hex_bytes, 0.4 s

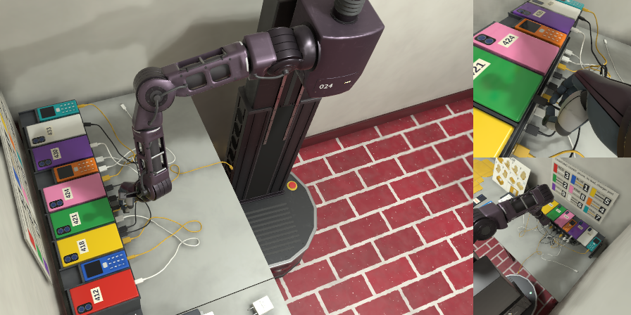R -158 1359 654, -29 88 -38, -38 26 89, 0, tips 14 31 91, 15 48 92, 5 37 62, -8 34 56, -18 33 50. Base. Camera 1450, 11 84 53, 99 -12 0

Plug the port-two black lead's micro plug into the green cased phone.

83280280E800800800FFF80D80580180F7D1803800800800800800800800800800800800800
